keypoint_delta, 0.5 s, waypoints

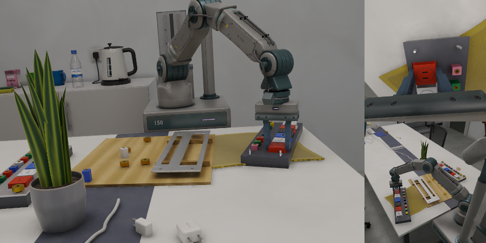R 243 311 1011, 0 100 0, -93 0 38, 41. Base. Camera 355, -2 22 98, 100 7 0

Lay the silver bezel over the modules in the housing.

R500500500509501496491501504 B500500500
